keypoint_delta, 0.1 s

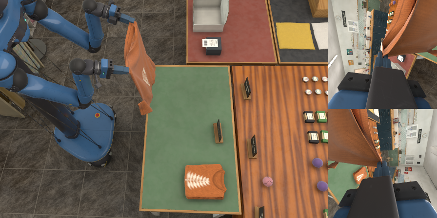R -231 1075 721, 93 35 10, 35 -94 4, 3. L -221 1074 1034, 92 35 -16, -35 94 6, 4. Base. Camera 1699, -4 90 43, 100 5 0

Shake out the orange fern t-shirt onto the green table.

R492519506496505499495514499 L492518505493515502499508501 B500500500
